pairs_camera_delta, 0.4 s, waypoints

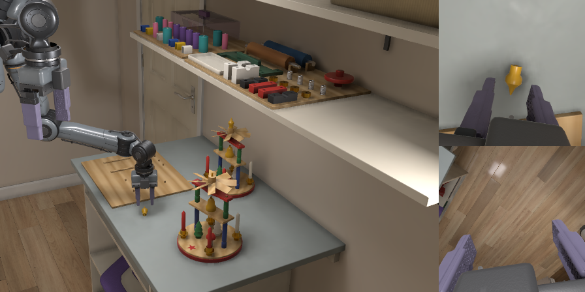R -336 -45 1001, -4 91 41, -23 39 -89, 94. L -282 210 1922, -4 91 41, -99 2 -14, 41. Base. Camera 1043, 4 -91 -41

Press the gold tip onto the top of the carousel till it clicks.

L: position x=-4 y=+35 z=+17 rotation rx=-1.1 ry=+0.8 rz=+0.1 | base forward=+0 left=+0 turn_left=+0.0
